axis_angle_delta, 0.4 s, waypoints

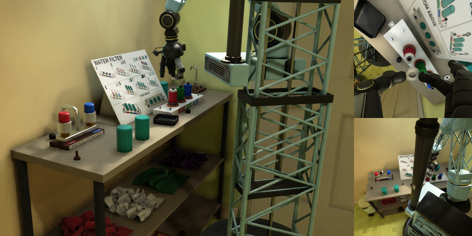R 421 291 1017, 7 -14 -99, 98 19 4, 27, tips 0 -28 158, 30 95 176, 0 23 161, -30 94 176. Camera -1373 762 1400, 92 -25 -30, -25 -97 3

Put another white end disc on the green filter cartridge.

position: 4.3 -3.6 -2.7; rotation: -0.01 -0.07 -1.00 9.1; gripper: 1.2; thumb: 0.0 0.6 -0.3; index: 0.0 0.0 0.0; middle: 0.0 -1.0 -0.4; ring: 0.0 0.0 0.0
